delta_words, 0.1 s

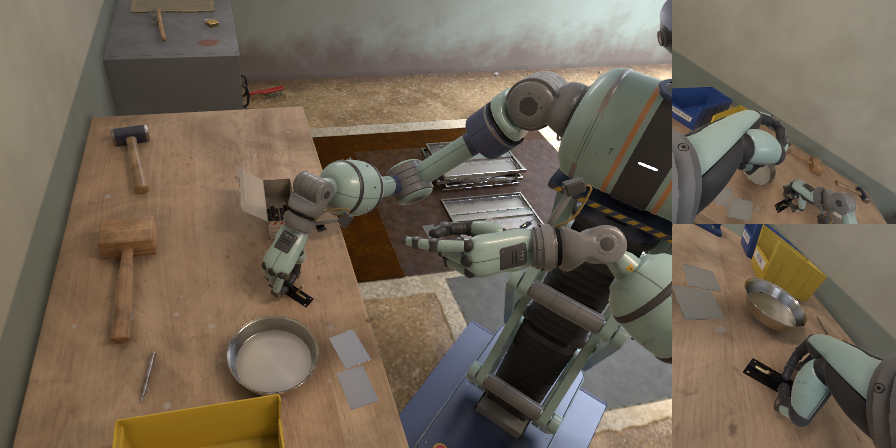R -51 831 689, -2 100 -1, -54 -2 -84, 0, tips 18 35 106, 20 56 108, 6 44 63, -10 42 56. L 184 527 558, -65 38 66, 74 8 67, 0, tips 33 -78 94, 29 -110 121, 5 -40 64, -10 -38 59. Camera 834, 4 68 73, 100 -6 0

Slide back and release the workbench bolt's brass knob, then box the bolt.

R right 19 down 1 near 4 ccw 15 close 1t501509496i501492495m500500500r500499500 L left 15 down 42 away 16 tipnear 6 cw 5 tipright 5t500500500i500500500m500500500r500501500
